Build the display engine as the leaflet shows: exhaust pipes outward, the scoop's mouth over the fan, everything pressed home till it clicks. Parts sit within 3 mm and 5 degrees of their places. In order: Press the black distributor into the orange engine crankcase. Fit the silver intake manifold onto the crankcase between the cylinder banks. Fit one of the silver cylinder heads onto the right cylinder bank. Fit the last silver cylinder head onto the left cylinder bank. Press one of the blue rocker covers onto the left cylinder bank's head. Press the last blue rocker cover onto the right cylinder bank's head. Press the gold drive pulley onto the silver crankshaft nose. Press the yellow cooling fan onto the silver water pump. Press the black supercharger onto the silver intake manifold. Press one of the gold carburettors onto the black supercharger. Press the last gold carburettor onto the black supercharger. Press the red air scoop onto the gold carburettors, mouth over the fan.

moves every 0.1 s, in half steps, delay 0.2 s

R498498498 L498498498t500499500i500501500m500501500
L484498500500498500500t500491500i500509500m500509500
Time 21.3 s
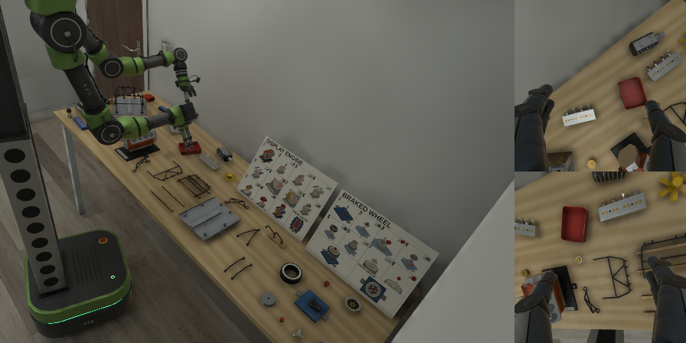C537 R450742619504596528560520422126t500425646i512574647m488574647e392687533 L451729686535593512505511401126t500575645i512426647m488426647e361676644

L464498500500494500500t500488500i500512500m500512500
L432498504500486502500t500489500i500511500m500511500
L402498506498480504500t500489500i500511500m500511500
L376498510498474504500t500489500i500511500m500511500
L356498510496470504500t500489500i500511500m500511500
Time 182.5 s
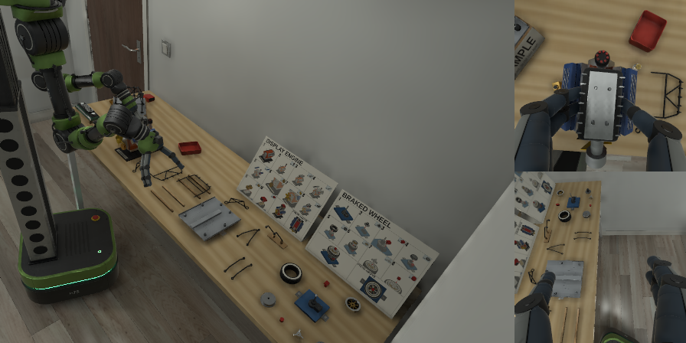C537 R452704499550577460437500422126t500425646i512574647m488574647e355712546 L391744645525593527571501430049t500533645i512468646m488468646e282712660

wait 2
L494502502
L494504504500502498500
L494506504
L494506504
L496506502
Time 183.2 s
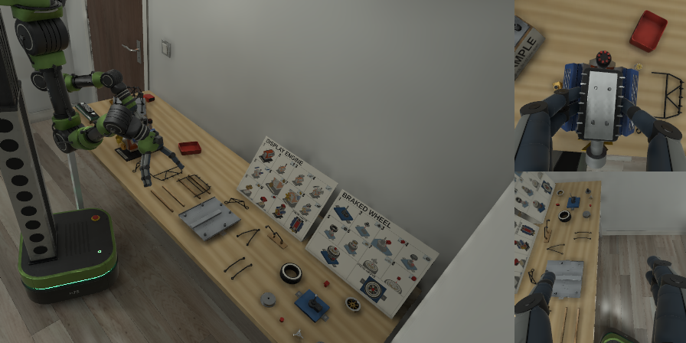C537 R452704499550577460437500422126t500425646i512574647m488574647e355712546 L391745646526593526571501429049t500533645i512468646m488468646e281712660

L496506502
L498506500
L498506500
L496510500
L496512500
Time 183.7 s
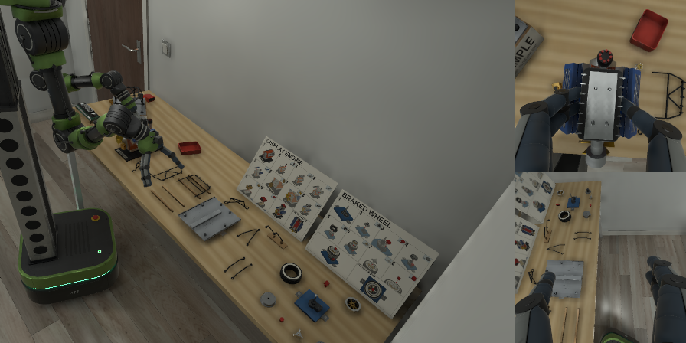C537 R452704499550577460437500422126t500425646i512574647m488574647e355712546 L390746646526593526570500429049t500533645i512468646m488468646e280712660

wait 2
L498508500
L498504500
L498498500
L496494502500500500500
L498490502
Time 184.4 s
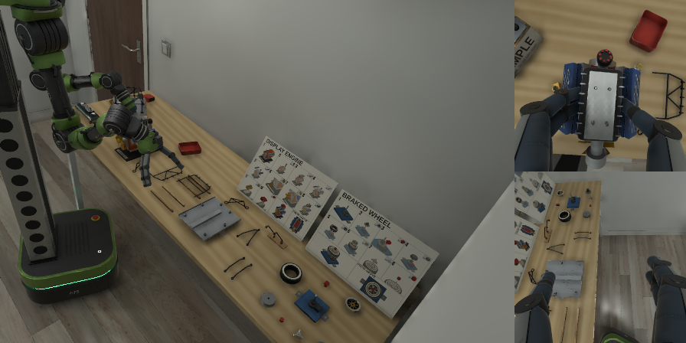C537 R452704499550577460437500422126t500425646i512574647m488574647e355712546 L390746646526593526570500429049t500533645i512468646m488468646e280712660

L498488500
L498490500
L496494500
hold
hold
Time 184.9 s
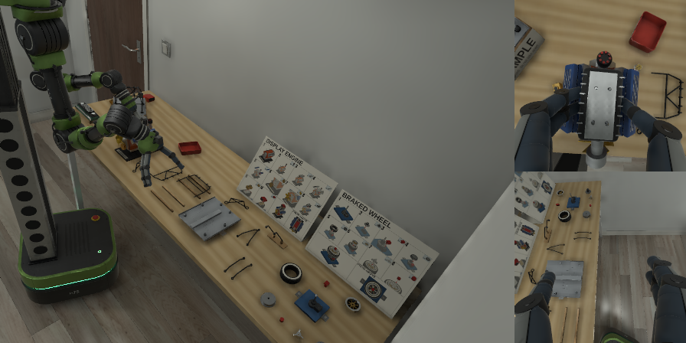C537 R452704499550577460437500422126t500425646i512574647m488574647e355712546 L390745646526593527570500429049t500534645i512468646m488468646e281712660

hold
L498500500
L498504498
L498504498
L498504500
L498504500
L498506500
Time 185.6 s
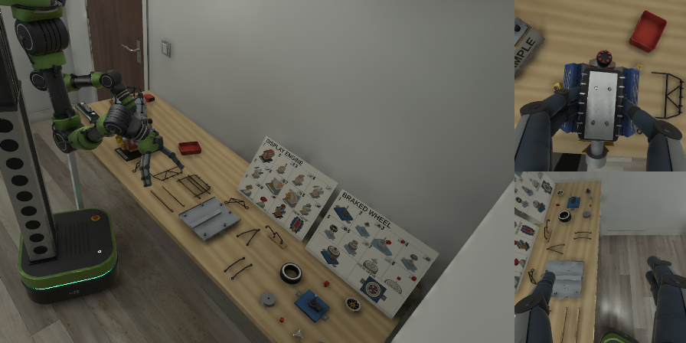C537 R452704499550577460437500422126t500425646i512574647m488574647e355712546 L390745646526593527570500429049t500534645i512468646m488468646e281712660

L496506500
L496508502
L496508502
L496508502
hold
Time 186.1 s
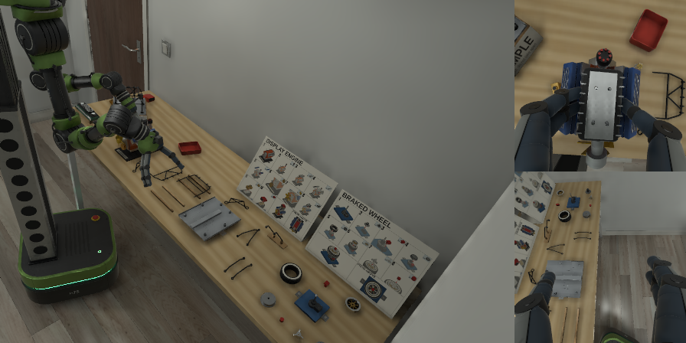C537 R452704499550577460437500422126t500425646i512574647m488574647e355712546 L391747646526593526570500429049t500534645i512468646m488468646e280712660

hold
L498508500t500479494i500516497m500516496
L498514500t500473491i500520495m500521494
L498518500t500472491i500521495m500522494
L496522502i500522495m500523494
L496526502
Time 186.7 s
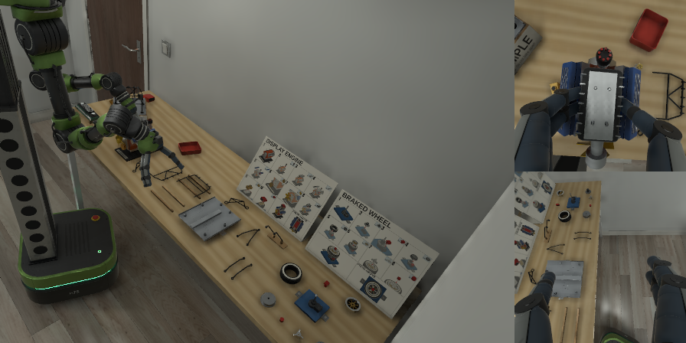C537 R452704499550577460437500422126t500425646i512574647m488574647e355712546 L391748646527593527571500429048t500532644i512468646m488468646e280712660

L496528502i500523494m500522495
hold
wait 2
L496512504
L496498504
L496494504
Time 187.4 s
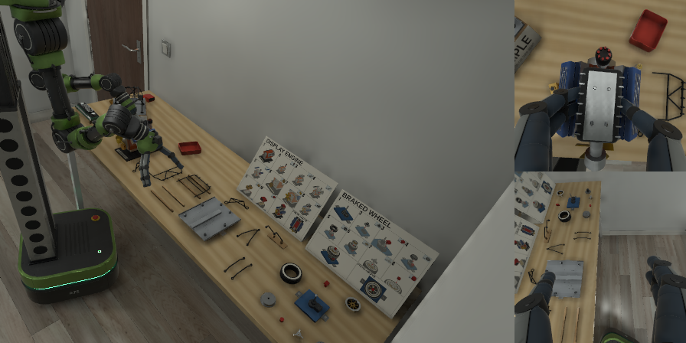C537 R452704499550577460437501422126t500425646i512574647m488574647e355712546 L391748646528592527570500429048t500532644i512467646m488467646e280712661

L496490502
hold
hold
L496492502
hold
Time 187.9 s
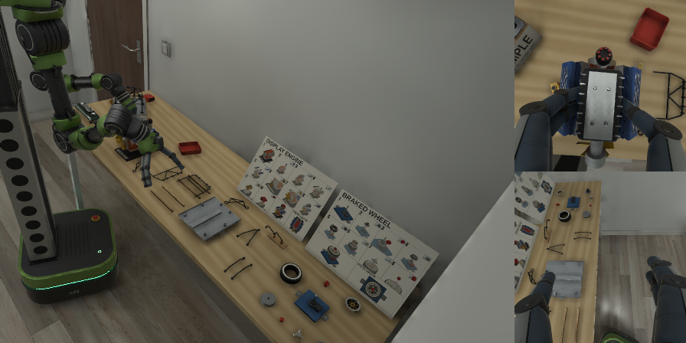C537 R453704499550577460437500422126t500425646i512574647m488574647e355712546 L391747646526593526571500429048t500533644i512468646m488468646e280712660

hold
L496494502t500475493i500519496m500519496
L496498502t500482495i500514497m500513497
Lt500494499i500505499m500505499
Lt500501500i500499500m500499500
L498498502t500502500i500498500m500498500
Lt500502500i500497500m500497500
Lt500503500i500496500m500496500
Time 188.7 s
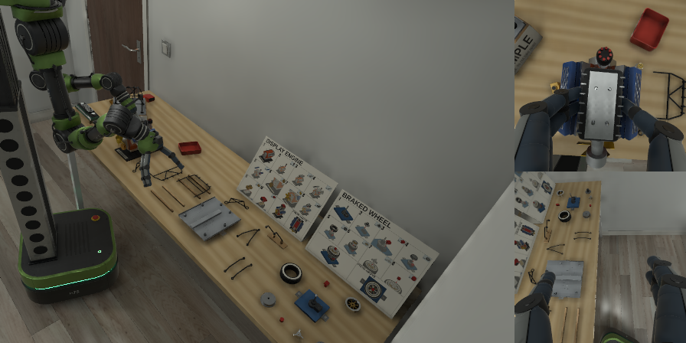C537 R452704499550577460437500422126t500425646i512574647m488574647e355712546 L390747646526593526570500429053t500536645i512466646m488466646e280712660

Lt500505500i500494500m500494500
hold
hold
Lt500501501
hold
L496494500
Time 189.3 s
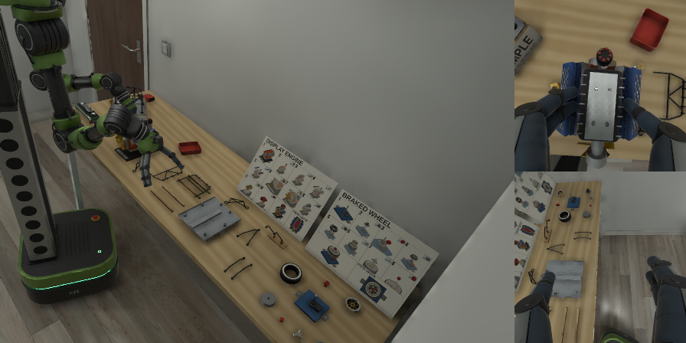C537 R452704499550577460437500422126t500425646i512574647m488574647e355712546 L391747646526593527570500429064t500541645i512460646m488461646e280712660

L496484500
L498470500498500500500
L496454504498498502500t500496500i500504500m500504500
L484436520492494504500t500493500i500506500m500506500
L464428542486488510500t500493499
L440442572480482514500t500497500i500503500m500503500
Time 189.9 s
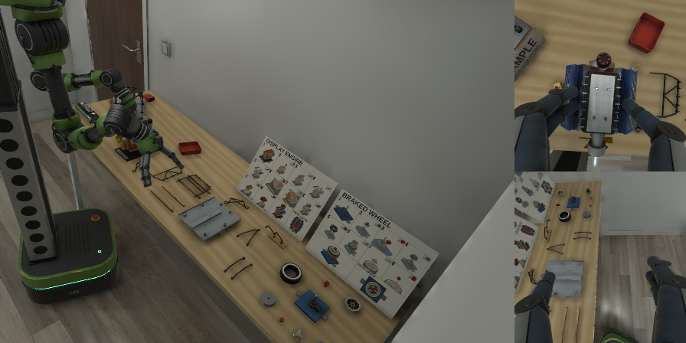C537 R452704499550577460437500422126t500425646i512574647m488574647e355712546 L390742646526593526571500429061t500540646i512462646m488462646e281712660

L420470596478478516500t500495500i500505500m500505500
L410506608478476516500t500498500i500501500m500501500
L412536606476476518500t500488498i500509499m500509499
L432576584476476518500t500498500i500503500m500503500
L454610558476476518500t500491498i500507499m500507499
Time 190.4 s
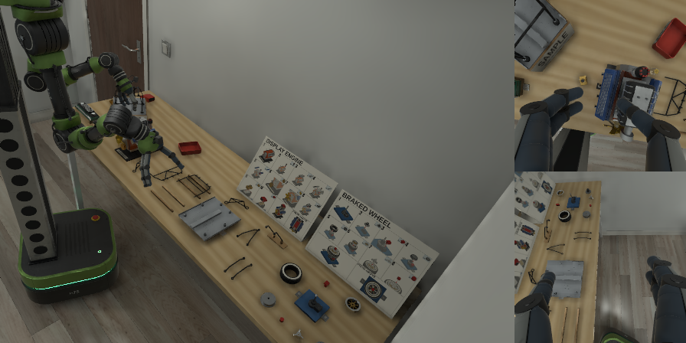C537 R452704499550577460437500422126t500425646i512574647m488574647e355712546 L374735666512599512581497442045t500531645i512469646m488469646e274710652

L476636530478476518500t500504501i500499501m500499501
L490642514478478516500t500503501
L496626506482482512500
L498600504488488508500i500499500m500499500
L498566502494492504500
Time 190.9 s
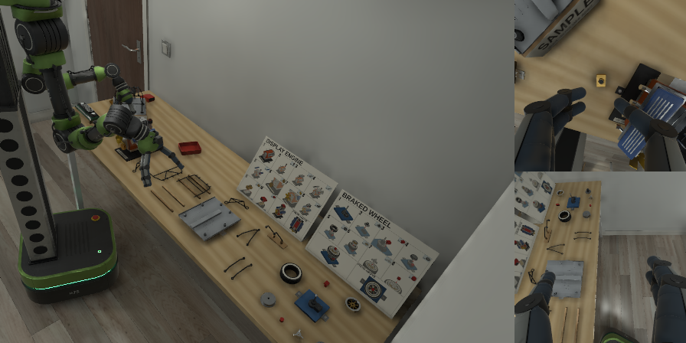C537 R452704499550577460437500422126t500425646i512574647m488574647e355712546 L368760673499600496590499455041t500529645i512471647m488471647e274710646

L498538500
L496518500
L496508500
L498504500
hold
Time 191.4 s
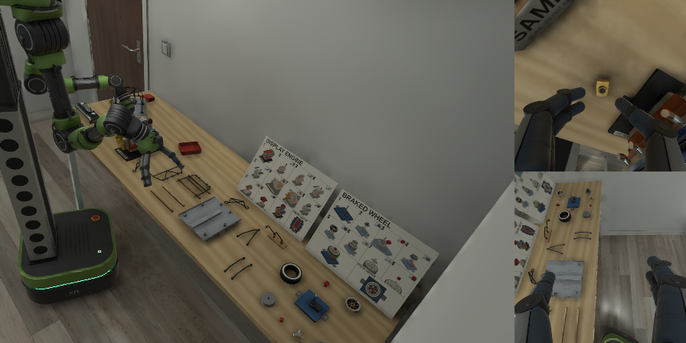C537 R452704499550577460437500422126t500425646i512574647m488574647e355712546 L368772673497600492592500460042t500530646i512471647m488471647e277710647

hold
hold
L498508498
L500518496
L502530496500498500500
L502536496
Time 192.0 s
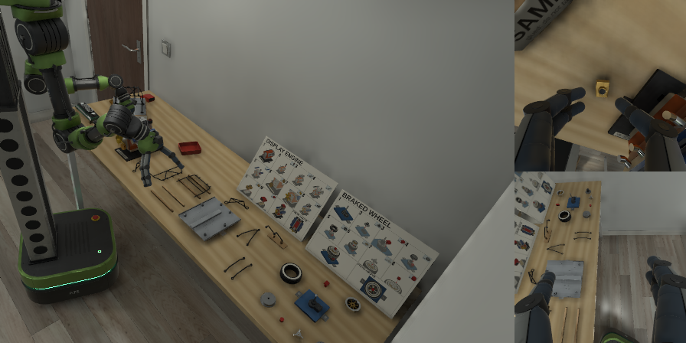C537 R452704499550577460437500422126t500425646i512574647m488574647e355712546 L368773673497600492592500460042t500530646i512471647m488471647e277710647

L502538498500498500500
L500538498500498500500
L498532500
L498528500t500499500
L498520500t500495499i500504499m500504499
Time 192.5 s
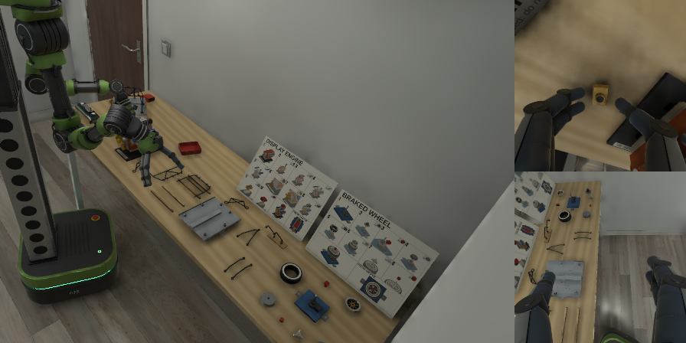C537 R452704499550577460437500422126t500425646i512574647m488574647e355712546 L369780672496600492592500461042t500530646i512471647m488471647e277711648

L498514500t500498500i500502500m500502500
Lt500494498i500505499m500505499
Lt500501500i500500501m500500501
hold
Lt500497501i500507500m500504500
